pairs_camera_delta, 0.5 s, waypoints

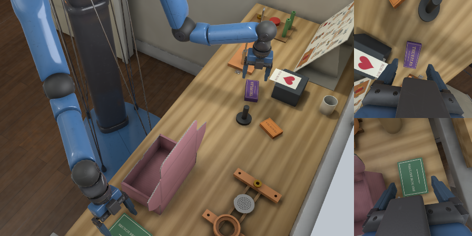R -174 327 1110, 36 78 52, -62 61 -49, 94. L 318 -173 1452, 0 62 79, -98 -14 11, 77. Base. Camera 1146, 1 -62 -79

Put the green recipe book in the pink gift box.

R: position x=+18 y=+27 z=+18 rotation rx=+0.0 ry=-0.3 rz=-0.4 | L: position x=+0 y=+0 z=+1 rotation rx=+0.0 ry=-0.1 rz=+0.0 | base forward=+0 left=+0 turn_left=+0.0
